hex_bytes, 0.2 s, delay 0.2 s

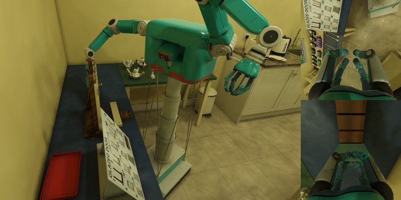R -443 697 1357, 1 100 -1, -88 1 48, 5, tips 0 -8 124, 8 0 123, 0 10 123, -11 0 123. L 341 324 595, -32 94 -11, 16 16 97, 19, tips 0 16 123, 17 0 123, 0 -16 123, -17 0 123. Base. Camera 1585, 4 55 84, 100 -7 0

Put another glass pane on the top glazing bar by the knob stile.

800800800800800800FFF800800800800800800800800800800800800800800800800800800D8C800800800800800800800800800800800800800800800
